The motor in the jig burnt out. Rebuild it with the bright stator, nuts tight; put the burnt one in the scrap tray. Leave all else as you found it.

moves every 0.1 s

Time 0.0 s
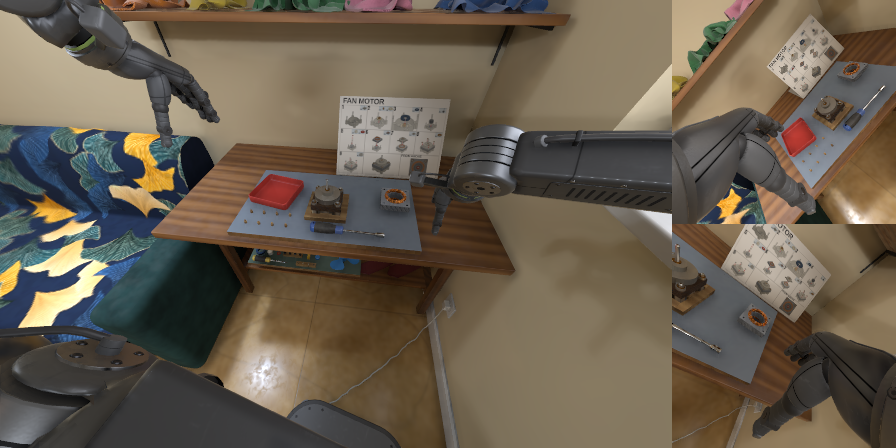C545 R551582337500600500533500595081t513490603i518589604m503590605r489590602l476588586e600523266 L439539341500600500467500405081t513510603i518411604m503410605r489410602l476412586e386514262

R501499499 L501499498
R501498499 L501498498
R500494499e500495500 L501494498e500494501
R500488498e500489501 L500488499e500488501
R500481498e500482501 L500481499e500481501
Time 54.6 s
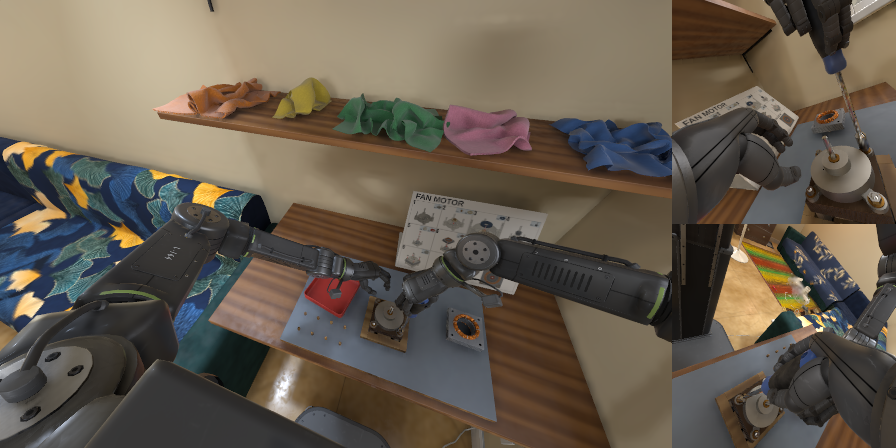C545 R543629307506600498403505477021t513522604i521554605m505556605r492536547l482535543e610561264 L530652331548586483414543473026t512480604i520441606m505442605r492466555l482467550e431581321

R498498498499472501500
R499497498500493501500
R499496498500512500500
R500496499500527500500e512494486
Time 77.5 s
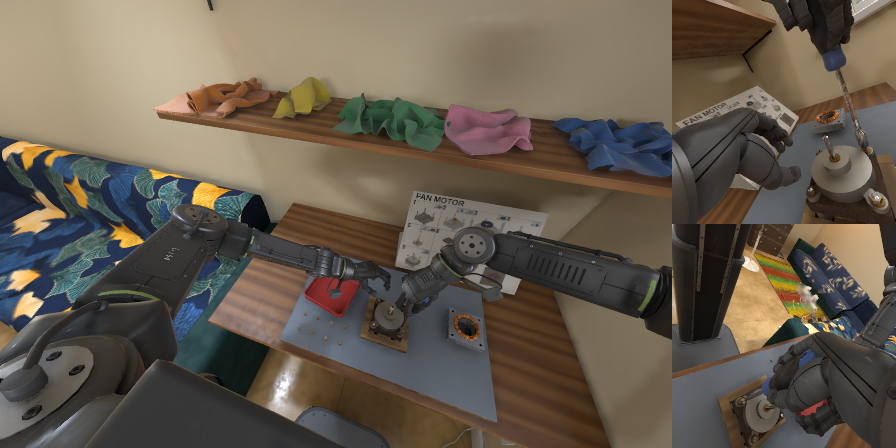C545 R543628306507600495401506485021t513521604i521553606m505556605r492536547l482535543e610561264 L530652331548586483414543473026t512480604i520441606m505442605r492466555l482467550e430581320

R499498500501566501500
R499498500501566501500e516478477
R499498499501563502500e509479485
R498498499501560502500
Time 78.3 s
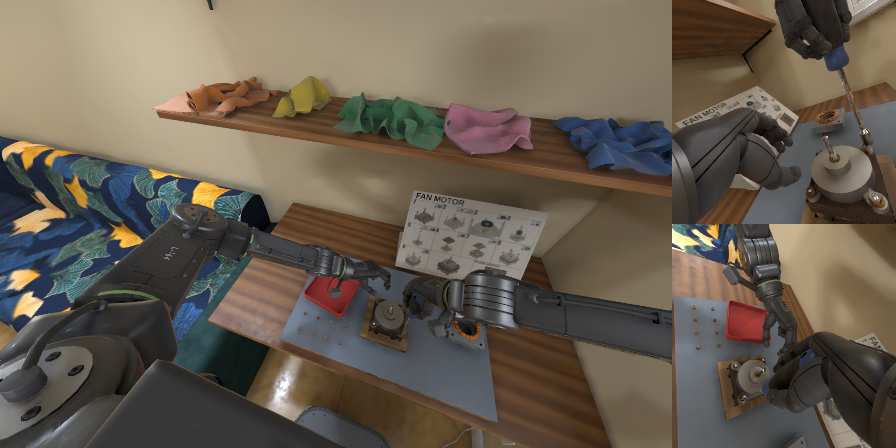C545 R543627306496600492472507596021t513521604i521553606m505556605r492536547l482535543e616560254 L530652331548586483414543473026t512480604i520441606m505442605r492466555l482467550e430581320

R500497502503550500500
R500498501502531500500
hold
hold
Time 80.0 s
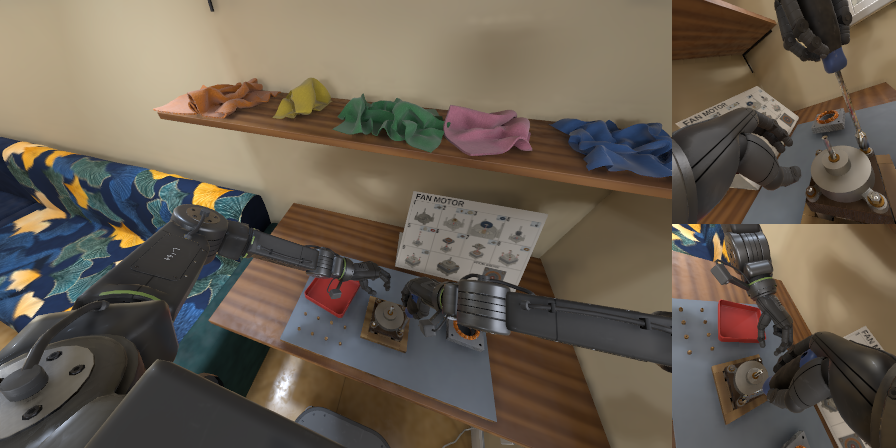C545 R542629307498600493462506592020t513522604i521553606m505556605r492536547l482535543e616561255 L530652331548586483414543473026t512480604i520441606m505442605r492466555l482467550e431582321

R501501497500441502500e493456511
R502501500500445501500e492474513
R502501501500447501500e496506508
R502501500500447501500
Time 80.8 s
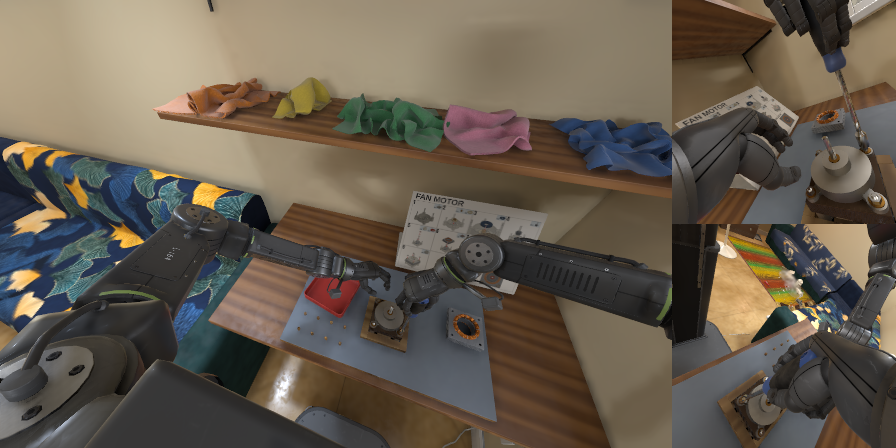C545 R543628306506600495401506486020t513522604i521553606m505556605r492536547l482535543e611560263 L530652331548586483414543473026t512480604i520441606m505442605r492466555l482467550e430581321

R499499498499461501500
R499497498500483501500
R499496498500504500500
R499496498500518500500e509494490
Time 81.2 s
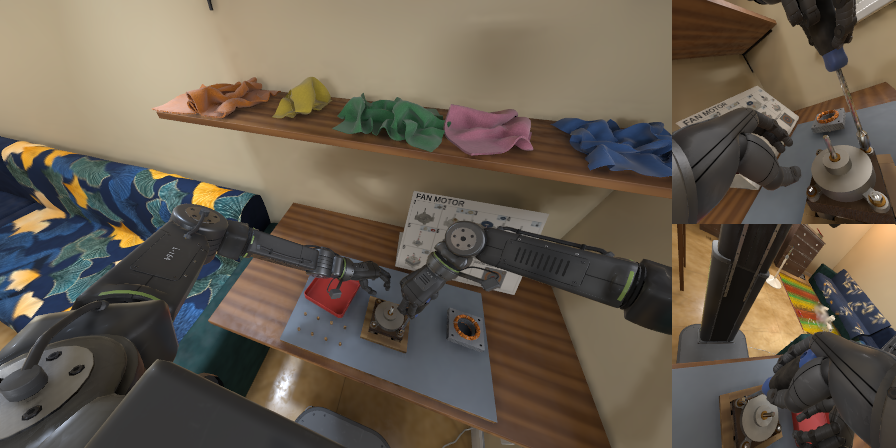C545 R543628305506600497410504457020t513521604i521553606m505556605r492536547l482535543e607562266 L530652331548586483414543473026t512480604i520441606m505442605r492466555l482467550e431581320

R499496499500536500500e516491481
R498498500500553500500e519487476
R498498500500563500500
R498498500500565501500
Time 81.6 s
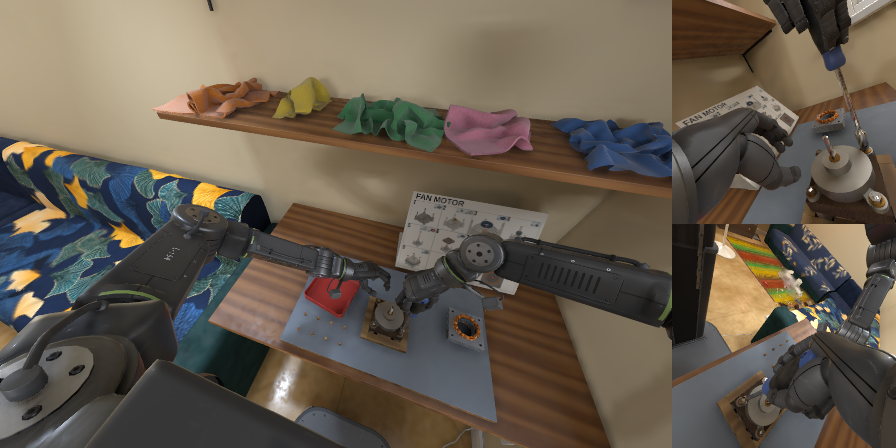C545 R543628306506600494400506505020t513521604i521553606m505556605r492536547l482535543e613558260 L530652331548586483414543473026t512480604i520441606m505442605r492466555l482467550e430581320

R498498500501563501500e511477483
R497498500501559501500
R497498500501556502500
R496498501501558502500
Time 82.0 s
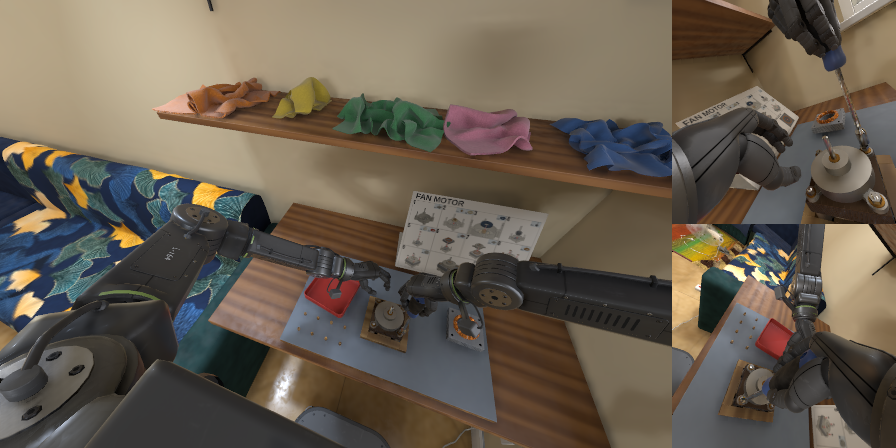C545 R543628306501600491426507567020t513521604i521553606m505556605r492536547l482535543e616553255 L530652331548586483414543473026t512480604i520441606m505442605r492466555l482467550e430581320

R498498502502564501500e499529500
R499497503502566500500
R500497504503558500500
R500497503503544500500
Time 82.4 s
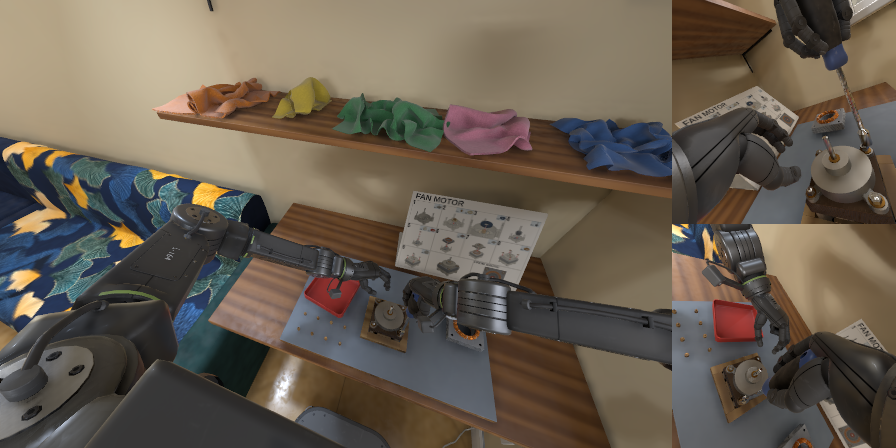C545 R542627307495600493485506599020t513521604i521553606m505556605r492536547l482535543e615562256 L530652331548586483414543473026t512480604i520441606m505442605r492466555l482467550e430581320

hold
R500499500501512500500
hold
hold
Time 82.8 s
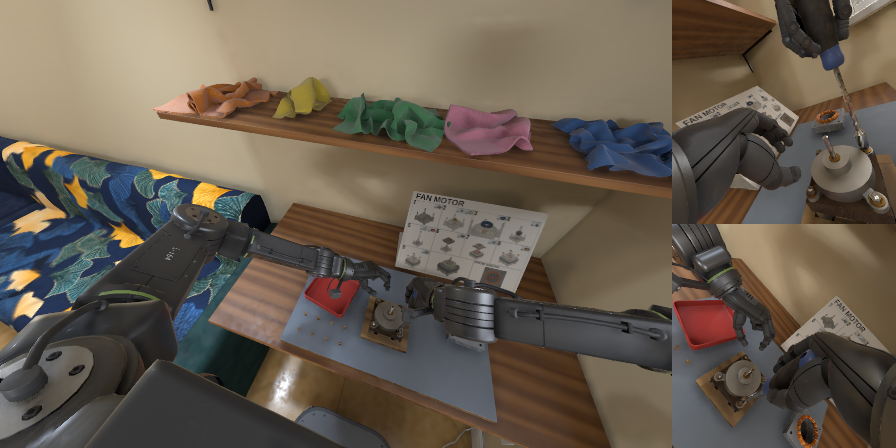C545 R542627307493600496507505600020t513521604i521553606m505556605r492536547l482535543e613566258 L530652331548586483414543473026t512480604i520441606m505442605r492466555l482467550e431581320

hold
R500500499
R500502499
R500503499
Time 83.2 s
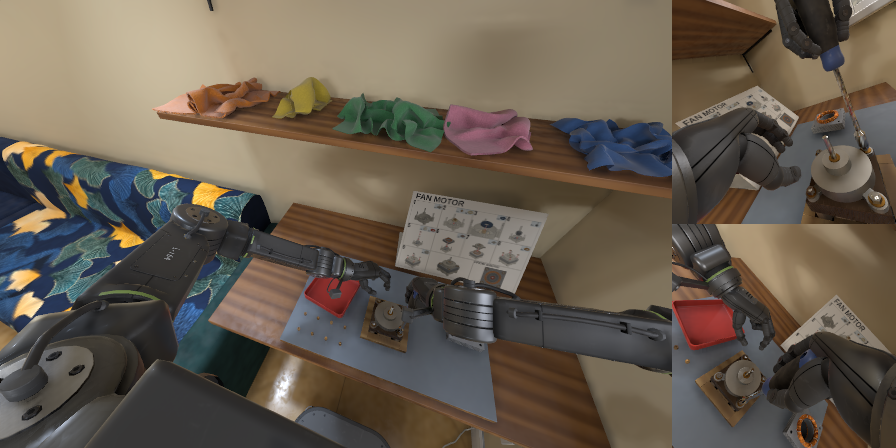C545 R542628307493600496507505600020t513521604i521553606m505556605r492536547l482535543e613566258 L530652331548586483414543473026t512480604i520441606m505442605r492466555l482467550e430581320

R500504499500499500500
R500503499500492500500
R499501498500482500500
R499501497500462500500e510482487
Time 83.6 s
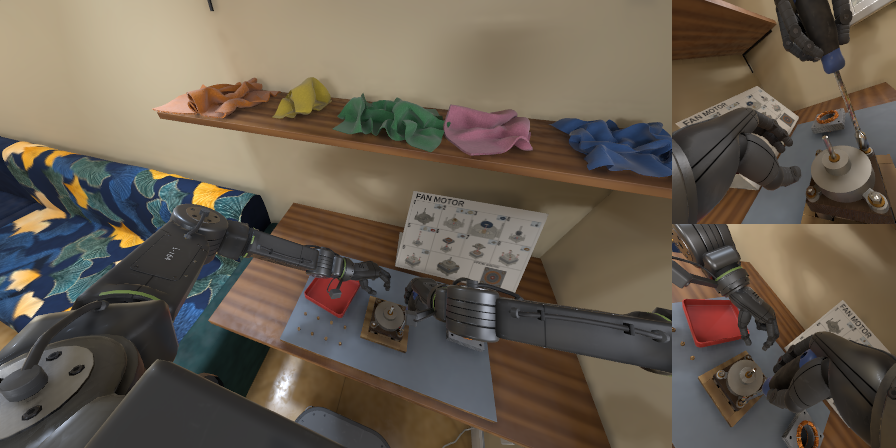C545 R542628307494600495496505600020t513521604i521553606m505556605r492536547l482535543e614566257 L530652331548586483414543473026t512480604i520441606m505442605r492466555l482467550e431581320

R499502496499444500500
R500501496500437500500
R501501496500439501500e498456505 Le501500500
R502501498500444502500e491459513
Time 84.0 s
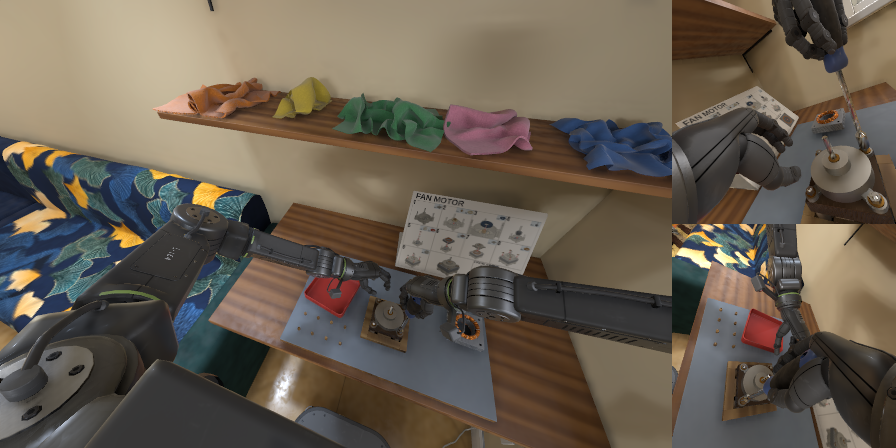C545 R542628306500600491435506576020t512522604i521553606m505556605r492536546l482535543e616555255 L530652331548586483414543473026t512480604i520441606m505442605r492466555l482467550e431581321

R503501500500448501500e492481512
R502501500500449501500 Le502498501
R501501499500448501500
R501501497500440502500
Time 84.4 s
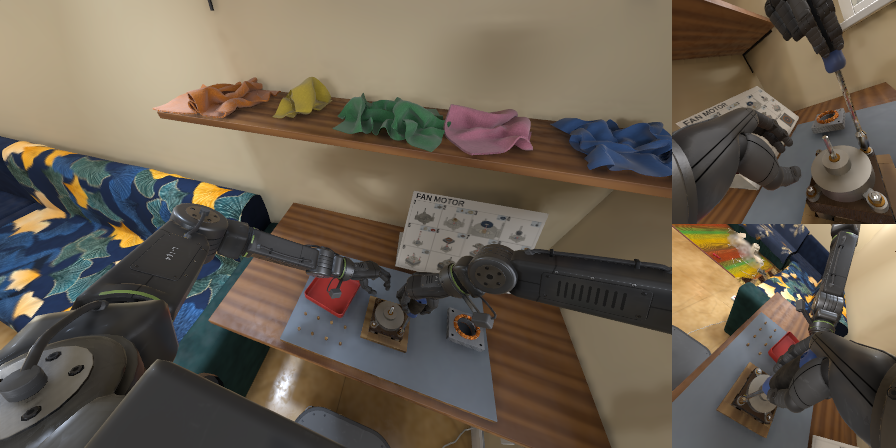C545 R543628306505600493404506528020t513522604i521553606m505556605r492536547l482535543e614552259 L530652331548586483414543473026t512480604i520441606m505442605r492466555l482467550e431581321

R501501497499433502500
R501500497499435502500e477521529
R500500498499443501500
R500500499499462501500
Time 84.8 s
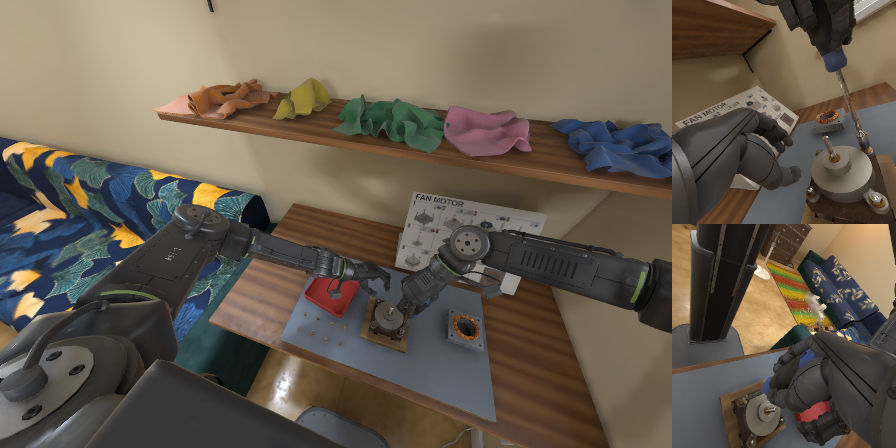C545 R544629306507600496408505461020t513522604i521553606m505556605r492536547l482535543e608560266 L530653331548586483414543473026t512480604i520441606m505442605r492466555l482467550e431582320

R499501498500479500500
hold
hold
R500500499
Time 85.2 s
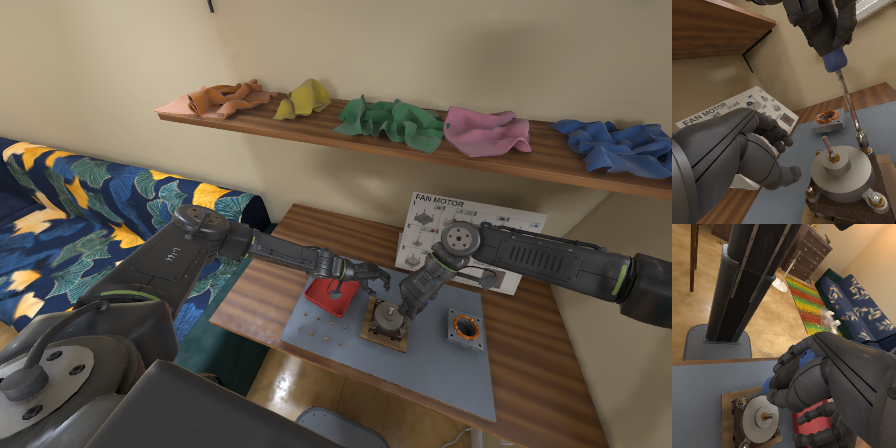C545 R544629306508600497413505451020t513522604i521553606m505556605r492536547l482535543e606560269 L530653331548586483414543473026t512480604i520441606m505442605r492466555l482467550e431582320

hold
R500499500499502500500
R500497499499505500500
R499496499500512500500e506496494
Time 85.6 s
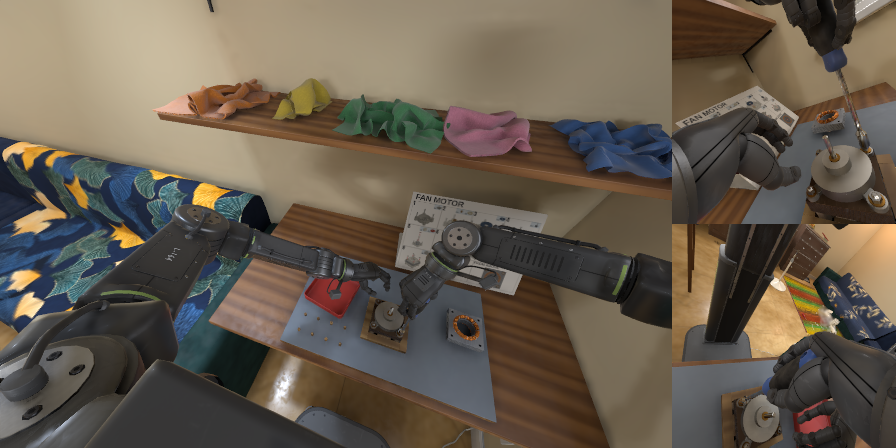C545 R544629305508600496412505453020t513522604i521553606m505556605r492536547l482535543e606560268 L530653331548586483414543473026t512480604i520441606m505442605r492466555l482467550e431582320

R499495498500519500500e509493491
R498496499501532500500e514492484
R498498499500549500500e519488477
R498498500500560501500
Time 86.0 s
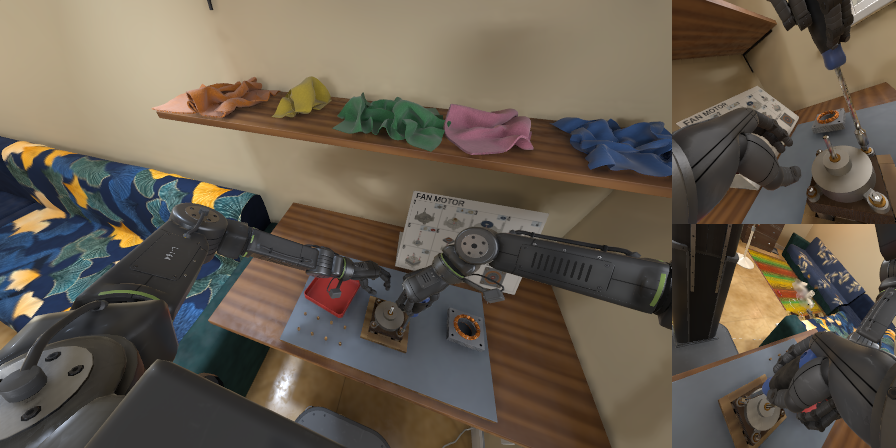C545 R543627306507600494401506490020t513522604i521553606m505556605r492536547l482535543e610557264 L530652331548586483414543473026t512480604i520441606m505442605r492466555l482467550e430581320

R498499500500563501500
R498498500501561501500e512480481
R497498499501558501500e512498481
R496498499501558502500e512522479 Le502498501
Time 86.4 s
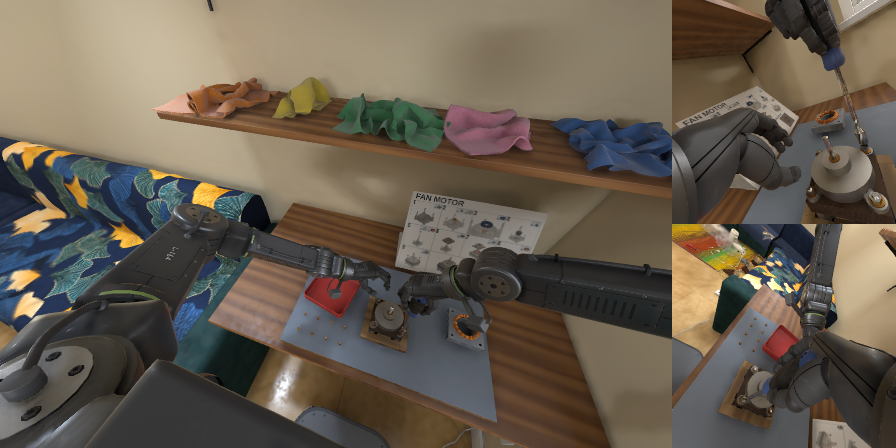C545 R543627306502600491417507555020t513522604i521553606m505556605r492536547l482535543e615551257 L530652331548586483414543473026t512480604i520441606m505442605r492466555l482467550e431581320

R497499500501561501500e510537482
R499499503502567501500
R500498505503569500500e495535505
R500497505503562500500e488524516
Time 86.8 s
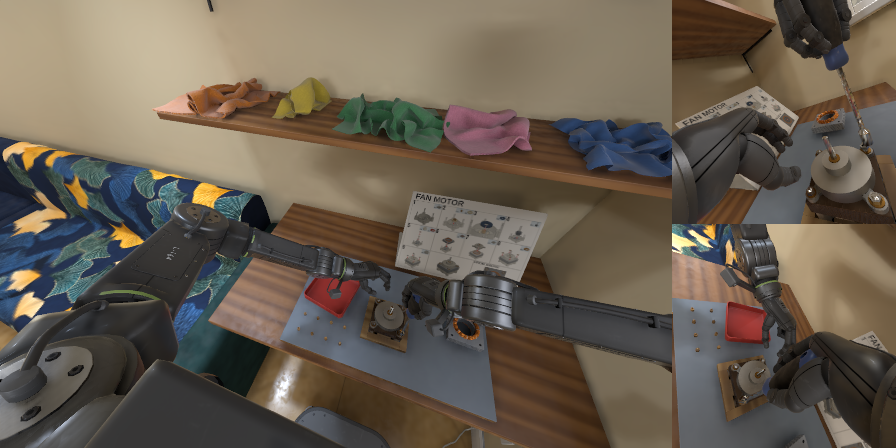C545 R542628307495600492474507596020t513522604i521553606m505556605r492536547l482535543e616563253 L530652331548586483414543473026t512480604i520441606m505442605r492466555l482467550e430581321

R499497504503548500500e487516519
R499499502502529500500e490510514
R500502500
R500504499
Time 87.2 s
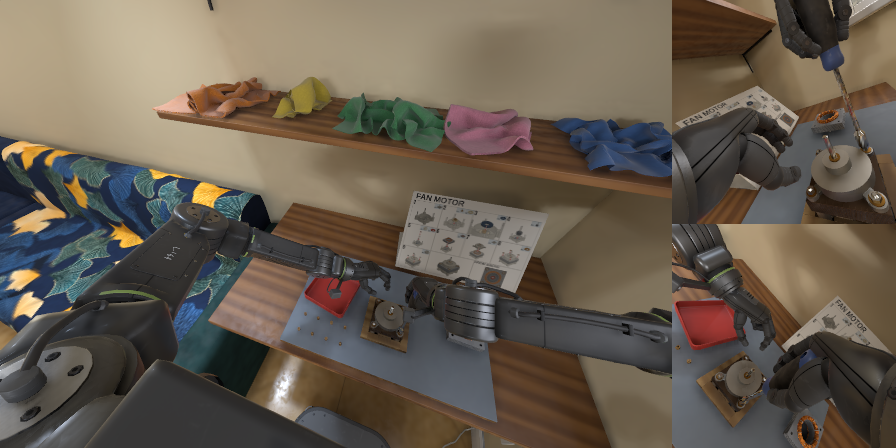C545 R542627307493600496507505600020t513522604i521553606m505556605r492536547l482535543e613567257 L530652331548586483414543473026t512480604i520441606m505442605r492466555l482467550e431581320

R500504499500499499500
R500502499500491499500
R500501498500478500500
R500501497500458500500
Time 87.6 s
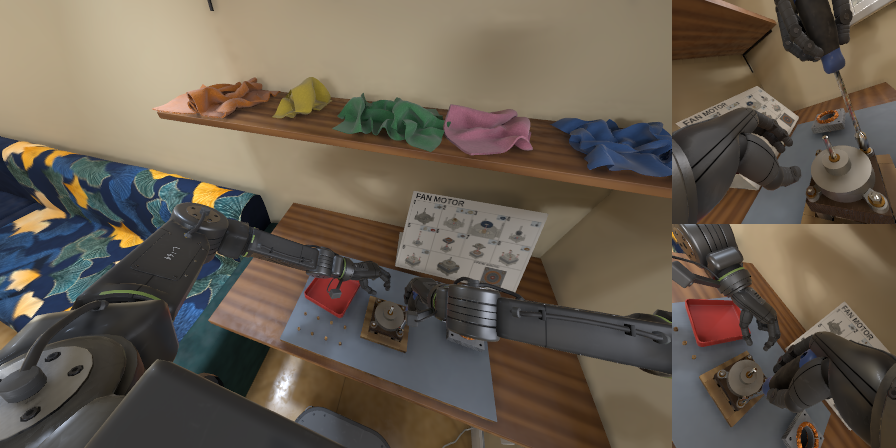C545 R542628307494600495493505600020t513522604i521553606m505556605r492536547l482535543e614567257 L530652331548586483414543473026t512480604i520441606m505442605r492466555l482467550e431581321

R500501496500441500500
R500501495500434500500
R501501496500435501500
R502501498500438501500t500509498i498494498
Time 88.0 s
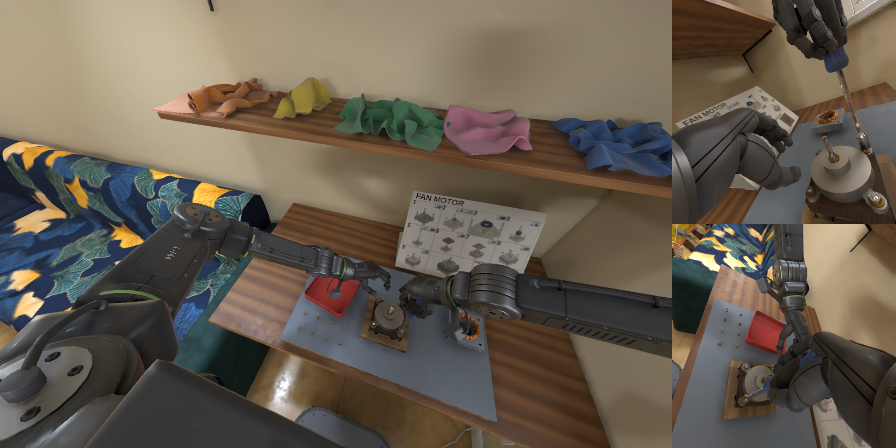C545 R542628306500600491430506571020t513523604i521553606m505557605r492536547l482535543e617558254 L530652331548586483414543473026t512480604i520441606m505442605r492466555l482467550e431581321

R502501500500440501500
R502501500500439502500e488503520
R501501499500433502500
R501501498500429502500
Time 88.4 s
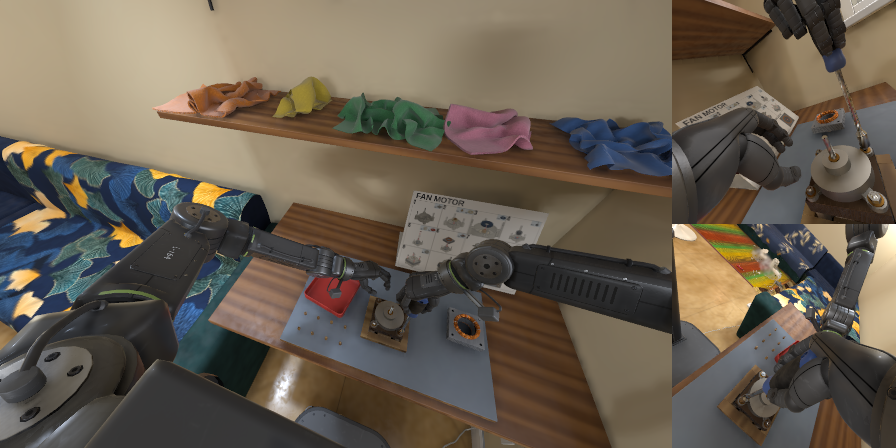C545 R543628306506600494401506509020t513522604i520554606m505557605r492536547l482535543e614555259 L530652331548586483414543473026t512480604i520441606m505442605r492466555l482467550e431581321

R501500498499433502500
R500500498499445501500e475510530
R500500499499464501500
R499500499500481500500
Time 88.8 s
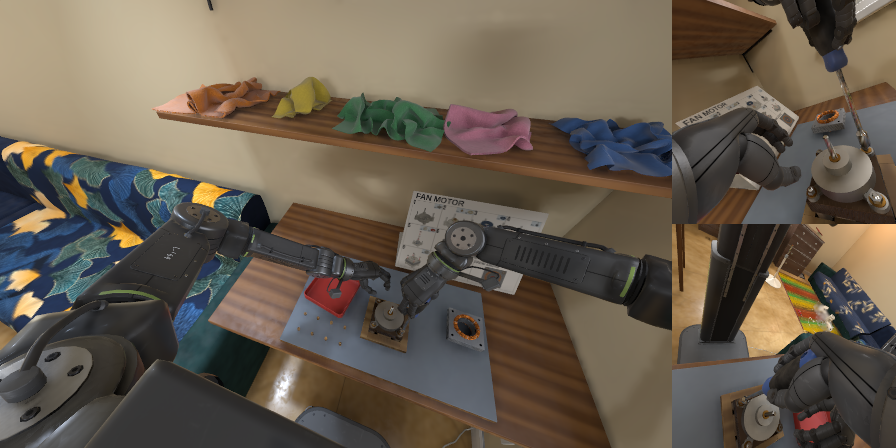C545 R544628306507600496411504454021t513522604i520553605m505556605r492536547l482535543e607560267 L530652331548586483414543473026t512480604i520441606m505442605r492466555l482467550e431581320

hold
hold
hold
R500501499
R500498499 L497501500499498501500
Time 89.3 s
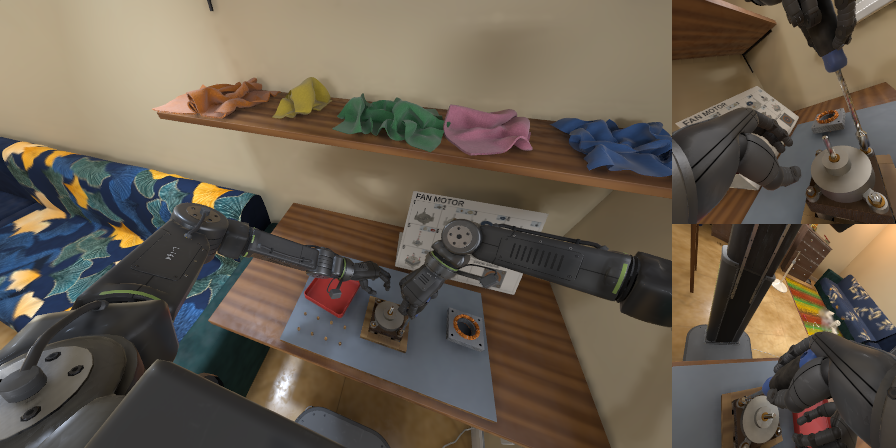C545 R544628306507600497413505451021t513521604i520553605m505556605r492536547l482535543e605560269 L530652331548586483414543473026t512480604i520441606m505442605r492466555l482467550e431581321

R500494499 L492504502498496504500
R500488499500501500500 L487507503496493507500
R499483499500503500500 L485509504496492508500
R496484500500509500500 L487508503496493507500
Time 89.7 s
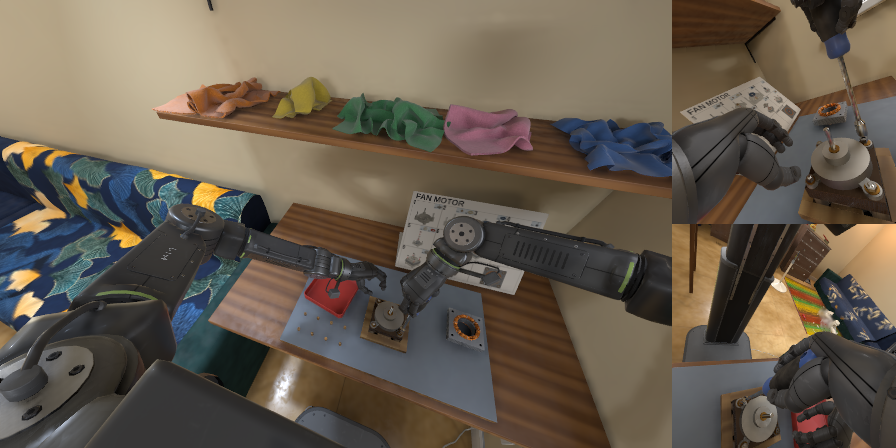C545 R544625306507600497413505452021t512521604i520553605m505556605r492536547l482535543e606559268 L527654332544588482413537466026t512480604i520441606m505442605r492466555l482467550e428581320

R493489501500519500500
R490495503500531500500e509493490
R487498504500543500500e511489488
R485499505501551500500
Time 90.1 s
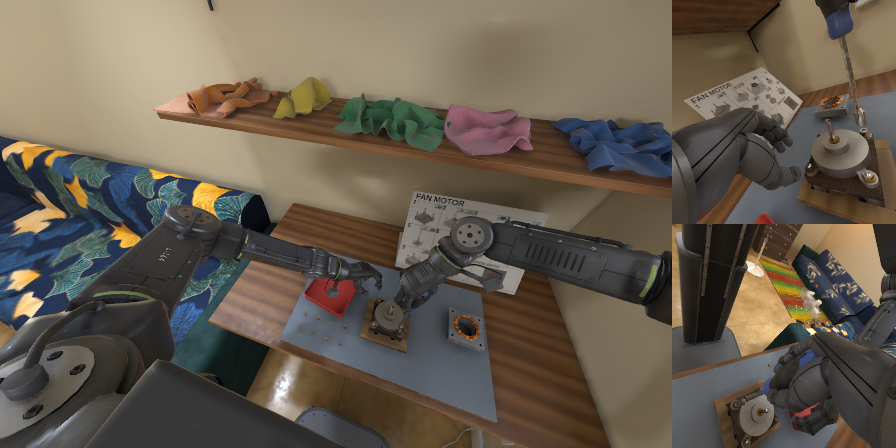C545 R541623307507600495403506478021t512521604i520553605m505556605r492536547l482535543e609556265 L524656333542589482413533462026t512480604i520441606m505442605r492466555l482467550e427581319

R483499506501556501500
R483499506501556501500
R483498506501555501500
R483498504500554501500e497485503
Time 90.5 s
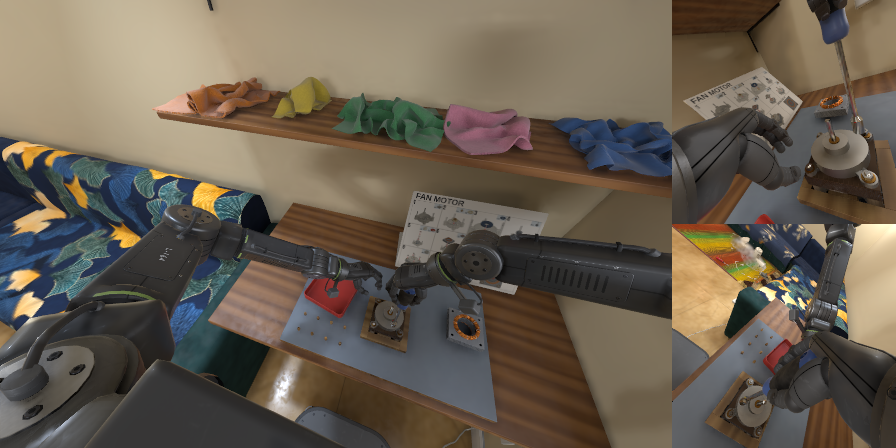C545 R536623309504600492408507539021t512521604i520553605m505556605r492536547l482535543e610549263 L524655333542589482413533462026t512480604i520441606m505442605r492466555l482467550e427581320

R482498504501554502500
R481498505501556502500
R481498507502558501500
R482498508503558501500e481531522
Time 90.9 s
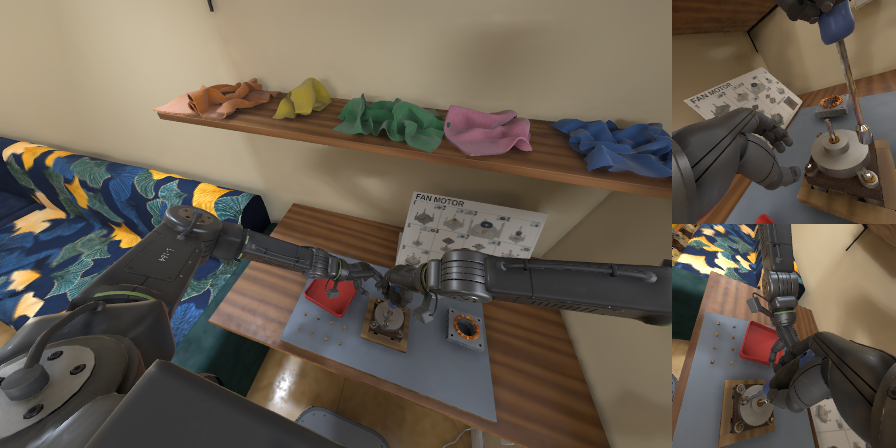C545 R530624311498599490447507585021t512521604i520553605m505556605r492536547l482535543e608553266 L524656333542589482413533463026t512480604i520441606m505442605r492466555l482467550e428581319

R483498508503553501500e473520528
R485499506503545501500e471512528
R489502503502533500500e476506523
R494507501502521500500e480502517
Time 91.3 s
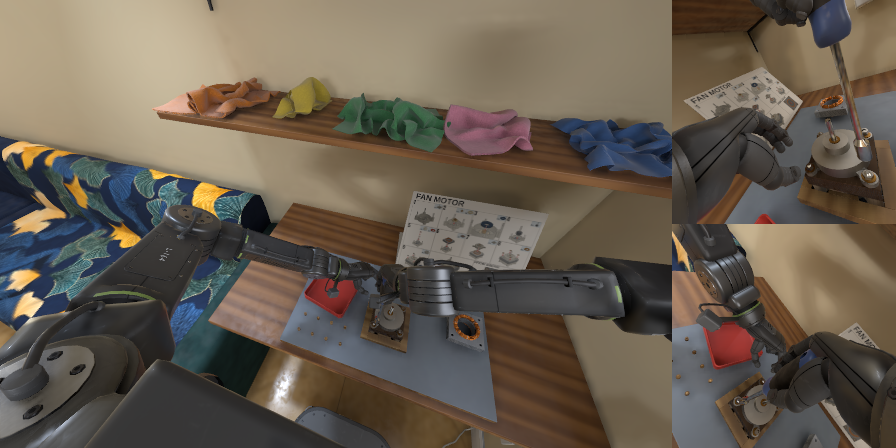C545 R525624313493600494497505600021t512521604i520553605m505556605r492536547l482535543e601558274 L525656333542589482413533462026t512480604i520441606m505442605r492466555l482467550e428581319

R498512500501511499500e486498512
R500514500e489495509
Re495495505
R501505499t500510498i500495498
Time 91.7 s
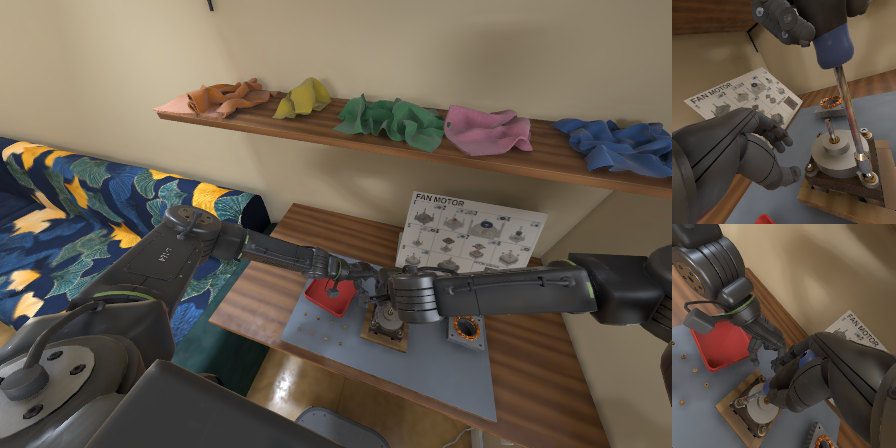C545 R525628313493600496507505600021t512521604i520553605m505556605r492536547l482535543e597558277 L525656333542589482413533462026t512480604i520441606m505442605r492466555l482467550e428581319

hold
hold
hold
Re500505499
Re505520494
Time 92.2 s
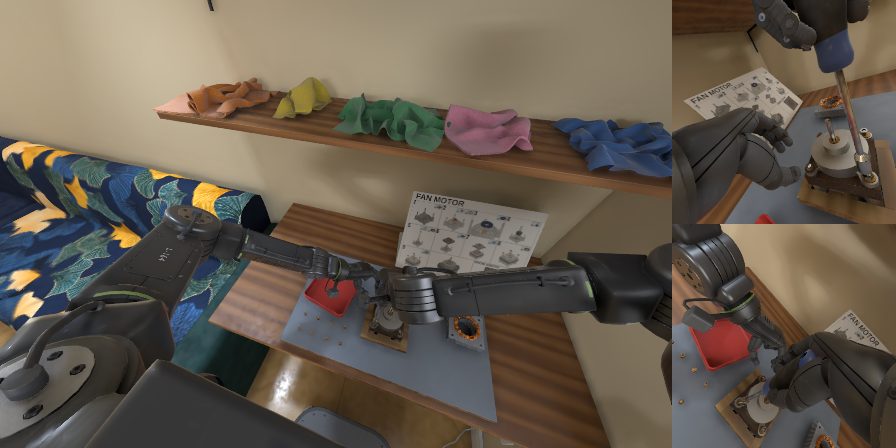C545 R525628313493600496507505600020t512521605i521553605m505556605r492536547l482535543e597558277 L525656333542589482413533462026t512480604i520441606m505442605r492466555l482467550e428581319

Re508535489
R500499499e509545485
Re507549483
R500501498e504540486
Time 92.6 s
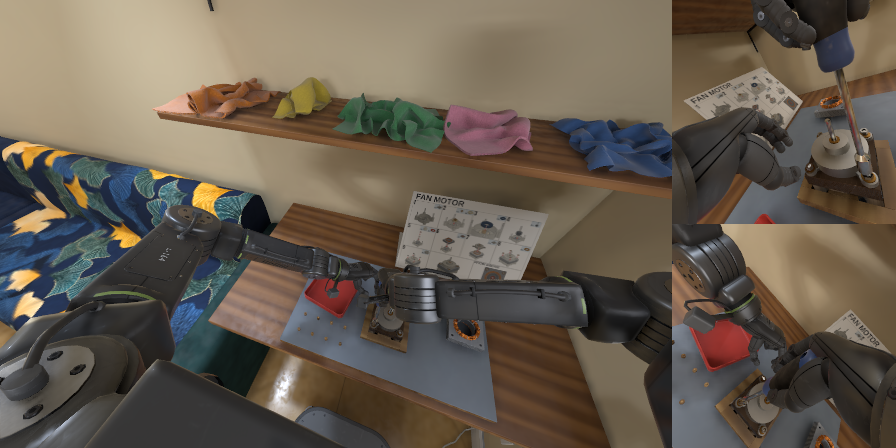C545 R525628313493600496507505600020t512521605i521553605m505556605r492536547l482535543e599570273 L525656333542589482413533462026t512480604i520441606m505442605r492466555l482467550e428581319

R499502498e501523492
R499504497e500507498
R499504498e500498501
R499504498500496501500e502489502
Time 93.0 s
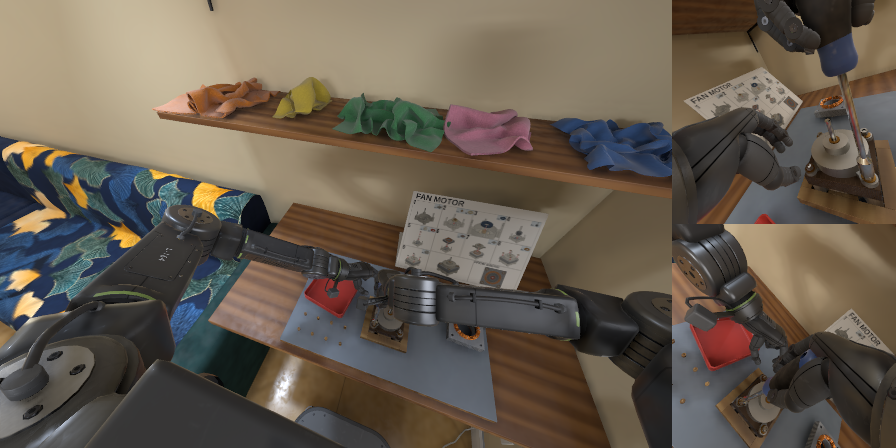C545 R525629313493600496507505600020t512521605i521553605m505556605r492536547l482535543e599575272 L525656333542589482413533462026t512480604i520441606m505442605r492466555l482467550e428581319

R500502499500489501500e505484500 L500499499
R500502498500473500500
R500502498499452500500
R499502497499437500500e518465490
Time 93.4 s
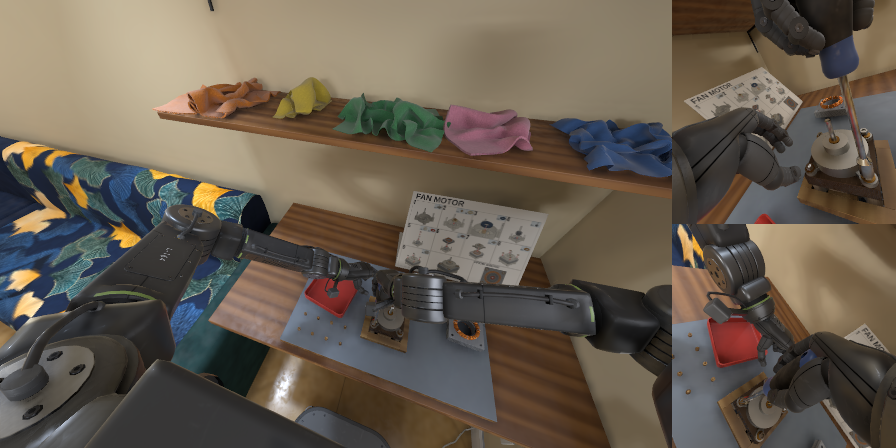C545 R524629313495600494482505598020t512522604i521553605m505556605r492536546l482535543e602569271 L525656333542589482413533463026t512480604i520441606m505442605r492466555l482467550e428581320

R500502496499431501500
R501502497500432501500
R502502499500436502500
R501501501500440502500e492499508
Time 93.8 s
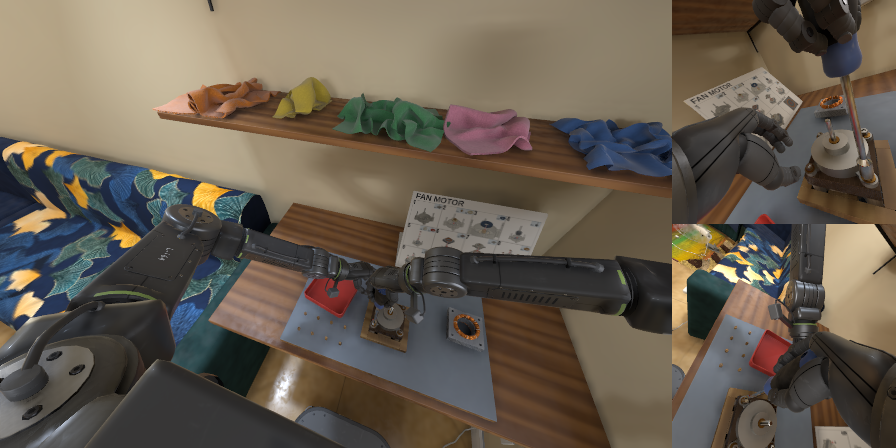C545 R524629312502600491419507558020t512522604i521553605m505557605r492536546l482535543e604556271 L525656333542589482413533463026t512480604i520441606m505442605r492466555l482467550e428581320

R501501501500439502500
R500501499499432502500
R500501497499430502500
R499501497499437502500
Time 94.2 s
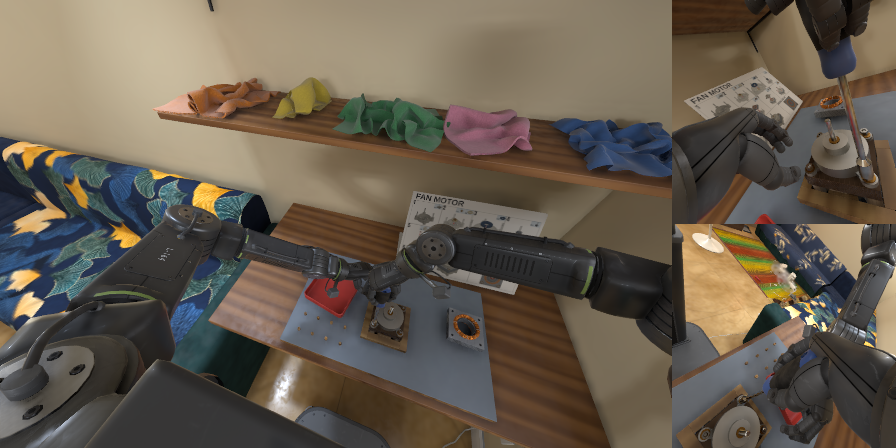C545 R525629313507600494400507501020t512522604i521553605m505556605r492536546l482535543e599563275 L525656333542589482413533463026t512480604i520441606m505442605r492466555l482467550e428581320

R499500497499454502500
R499498498500477501500
R499496498500498501500
R500495498500514500500e508494495
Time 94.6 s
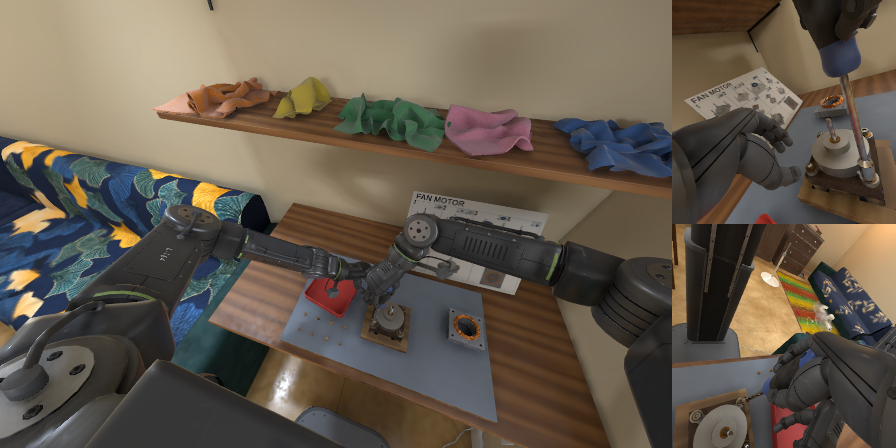C545 R525629312507600496410505456020t512522605i521553605m505556605r492536547l482535543e594566278 L525656333542589482413533462026t512480604i520441606m505442605r492466555l482467550e428581319

R500496498500530500500e516490489
R500498499500548500500t501510498i499497499e523486483
R499498500501561500500
R499498500501564501500
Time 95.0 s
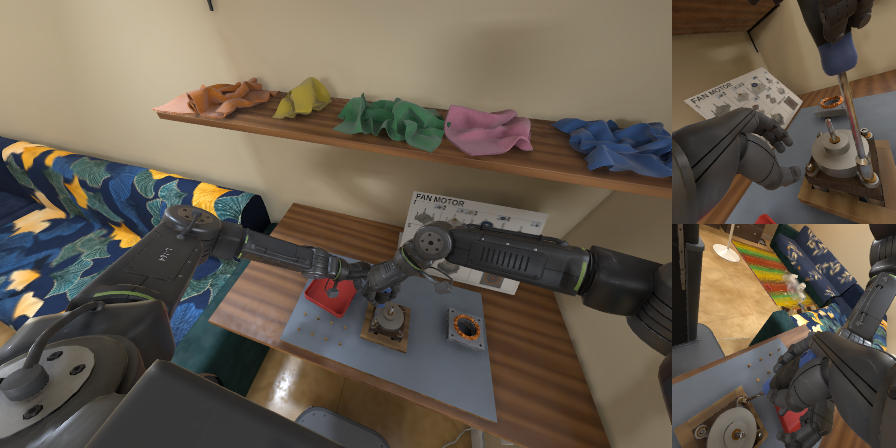C545 R525629312507600494401506490020t512522605i521553605m505556605r492536547l482535543e600562273 L524656333542589482413533462026t512480604i520441606m505442605r492466555l482467550e428581319

R499497499501562502500
R498498498500562502500e513501487 Le502499501
R498498498500564502500
R499498501501569501500
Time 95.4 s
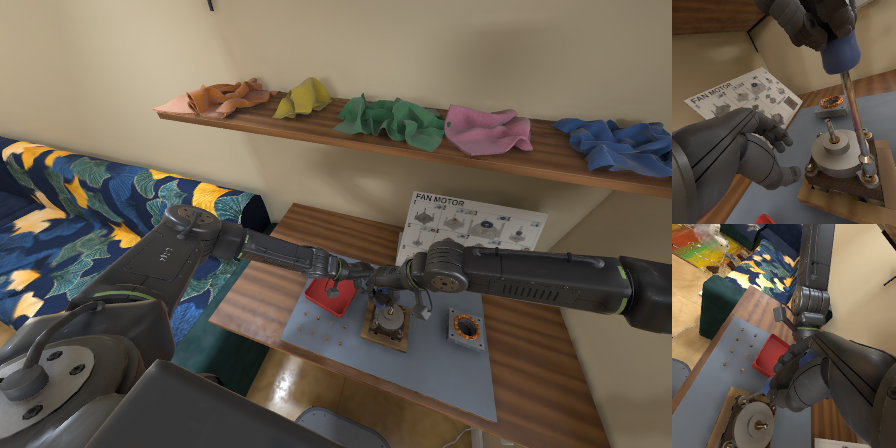C545 R525629312501599490423507564020t512522605i521553605m505556605r492536547l482535543e605559269 L525656333542589482413533462026t512480604i520441606m505442605r492466555l482467550e428581319

R500497503502573501500
R500497504503569501500e483531511
R500497503503558501500e479513518
R500499501503540500500e480499519
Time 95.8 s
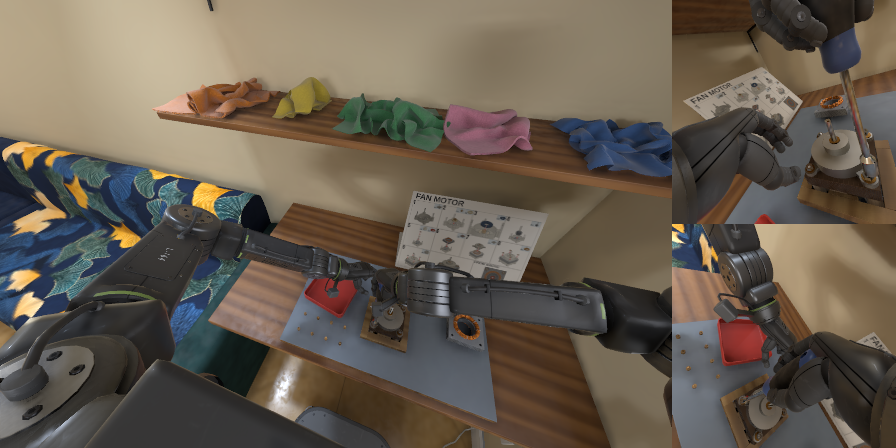C545 R524628313493600493488506599020t512522605i521553605m505556605r492536547l482535543e602569271 L524656333542589482413533463026t512480604i520441606m505442605r492466555l482467550e427581320

R500501500502522499500
R500503499
R501504499500503499500
R501503499500496499500
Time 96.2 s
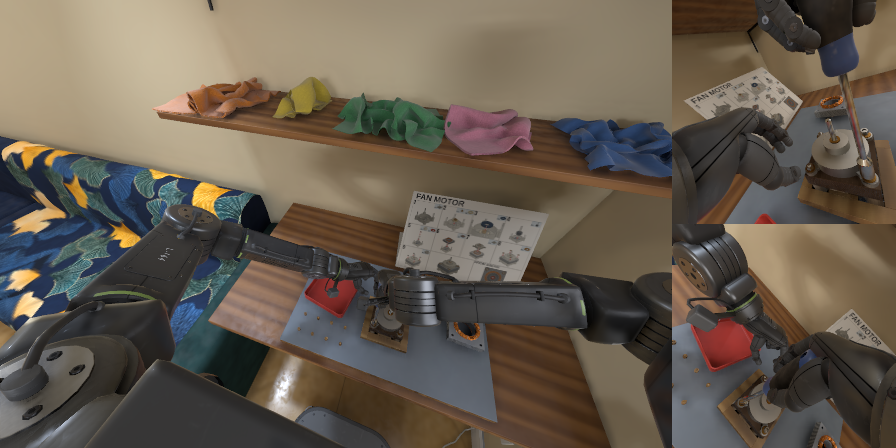C545 R524629313492600496507505600020t512522605i521553605m505556605r492536547l482535543e599568274 L525656333542589482413533463026t512480604i520441606m505442605r492466555l482467550e428581319

R501502499500488500500
R500502498500470500500
R500502497499450500500e518476487
R500502497499437499500
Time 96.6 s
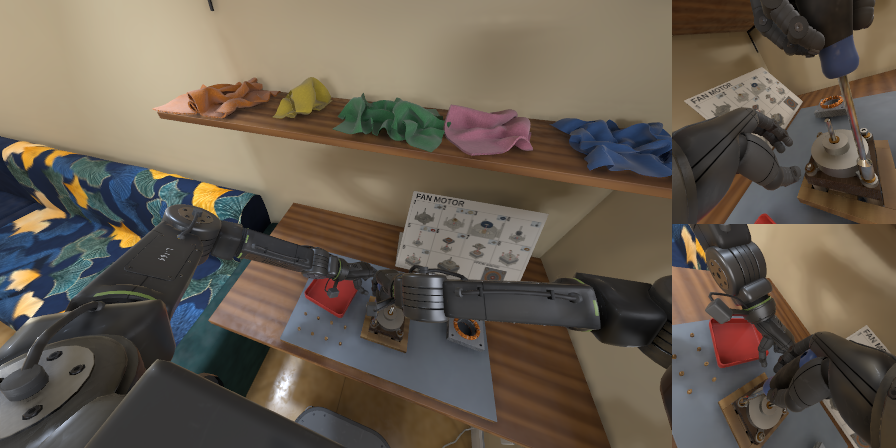C545 R524629313495600494481505598020t513522605i521553605m505556605r492536546l482535543e602565272 L525656333542589482413533463026t512480604i520441606m505442605r492466555l482467550e428581320

R501502497500433500500
R501502497500436501500
R502501499500441502500
R501501501501446502500e495499505
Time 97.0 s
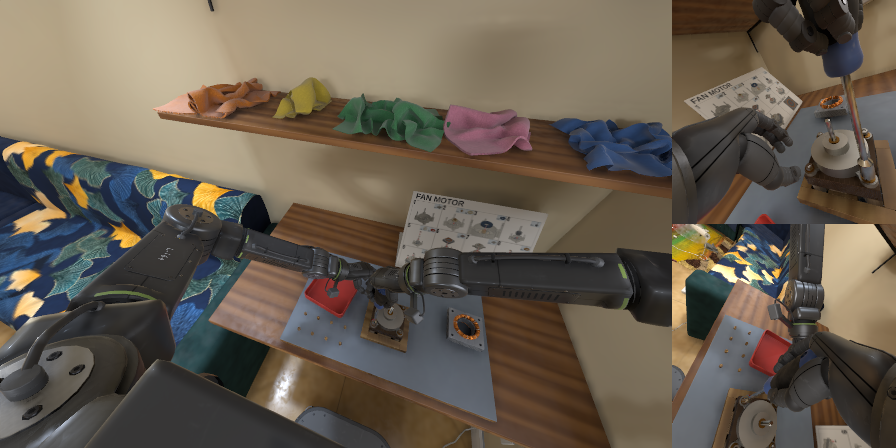C545 R524629312502600491420507560020t512523604i521553605m505557605r492536546l482535543e603552272 L525656333542589482413533463026t512480604i520441606m505442605r492466555l482467550e428581320

R501501502501448502500e499530501
R501501499500441501500
R501501497499433501500
R500501497499434502500
